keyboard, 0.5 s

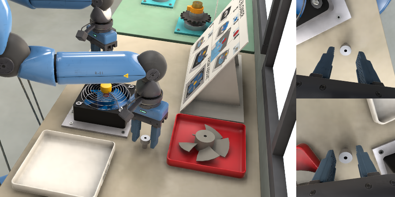R 37 715 817, 0 100 0, -90 0 44, 43. L -106 681 1137, 0 100 0, -69 0 73, 46. Base. Camera 746, 4 58 81, 100 -6 0

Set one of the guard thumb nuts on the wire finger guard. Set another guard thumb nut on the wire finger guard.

L> f30 s1
